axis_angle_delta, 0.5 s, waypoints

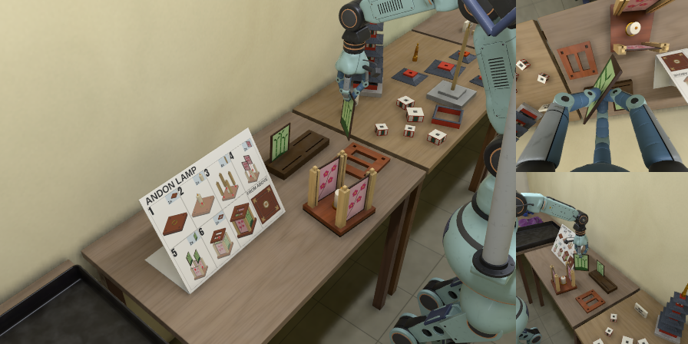R 459 -15 324, -1 -1 -100, 67 75 -1, 0, tips 0 -10 146, 5 4 145, -6 5 145. Base. Camera -212 1126 1104, 52 -57 -63, -75 -66 -2

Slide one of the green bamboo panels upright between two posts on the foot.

position: -9.3 7.5 -1.3; rotation: 0.00 0.00 1.00 33.4; gripper: 0.3; thumb: 0.0 1.4 -0.8; index: -1.6 -1.1 -1.2; middle: 1.5 -1.0 -1.0
base: 0.0 0.0 0.0
